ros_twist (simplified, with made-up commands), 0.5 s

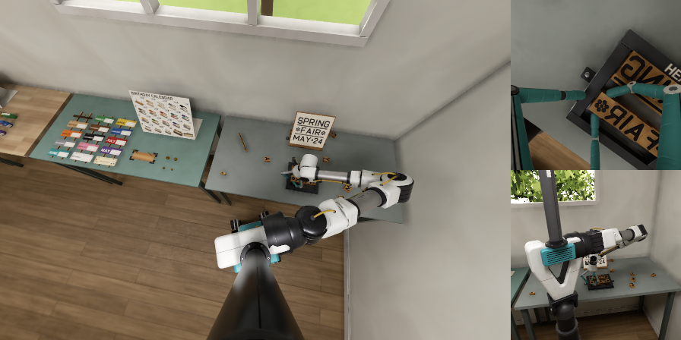R 331 -340 7, 5 15 -99, -32 -94 -15, 43, tips 0 -27 171, 26 13 173, -25 13 173. Base. Camera 31 -24 1122, 35 -8 -93, -24 -97 -1

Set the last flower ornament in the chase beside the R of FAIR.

twist: {linear: {x: 0.010, y: 0.007, z: 0.063}, angular: {x: 0.00, y: 0.00, z: 0.10}}
gripper: {position: 0.049}
thumb: {thumb_x: 0.000, thumb_y: 0.006, thumb_z: -0.009}
index: {index_x: 0.012, index_y: 0.005, index_z: 0.004}
middle: {middle_x: -0.013, middle_y: 0.009, middle_z: 0.005}
cmd_vel: {linear: {x: 0.000, y: 0.000}, angular: {z: 0.000}}
